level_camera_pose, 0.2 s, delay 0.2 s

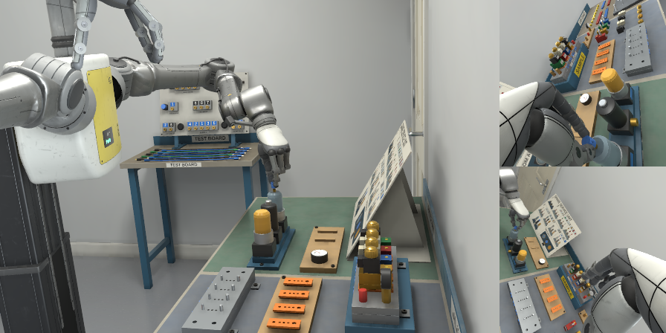R -216 13 856, 0 100 0, 93 0 36, 104, tips 9 -10 133, 25 112 135, 7 113 135, -11 113 131. L 35 373 1344, 3 100 0, -36 1 93, 2, tips 17 -38 134, 18 -64 135, 7 -49 68, -11 -46 61. Base. Camera 535, -2 24 97, 100 8 0
R446503464500600500593500536104t500500500i500500500m500500500r500500500 L509593586503600500464501593002t500500500i500500500m500500500r500500500 B500500500

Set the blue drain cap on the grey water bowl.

L509595586503600500464501593001t502484495i502516494
